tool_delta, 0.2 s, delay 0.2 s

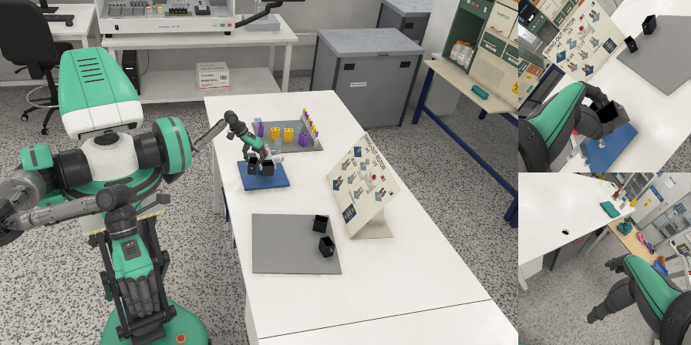R -218 791 578, 0 100 0, 48 0 -88, 96, tips 15 -12 123, 21 106 124, 4 106 125, -13 107 122, -28 104 102. L 29 1063 1455, 0 100 -1, -99 0 15, 33, tips 15 -22 124, 24 -70 125, 6 -70 125, -10 -43 56, -22 -42 51. Base. Camera 1245, 3 61 79, 100 -5 0

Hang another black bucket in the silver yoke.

R500500500 L412528481500499466485t502482495i499509498m499509497r500500500l501500500
